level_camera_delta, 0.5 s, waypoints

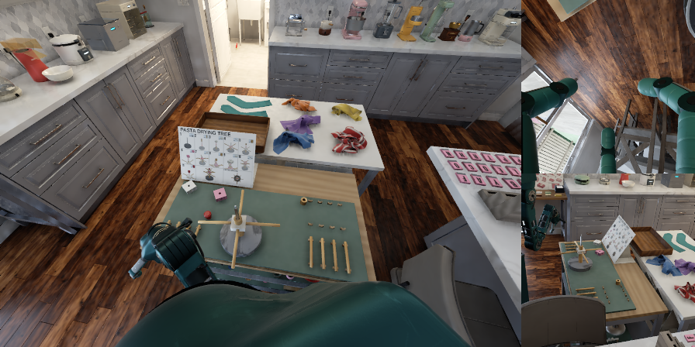R -322 609 168, -49 86 -14, 43 9 -90, 78, tips 0 -48 152, 41 24 152, -41 24 153. Base. Head -35 50. Camera 876, 0 77 64, 100 0 0

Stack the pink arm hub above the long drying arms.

R542496665487555469501t500500500i500501500m499501500 B500500500
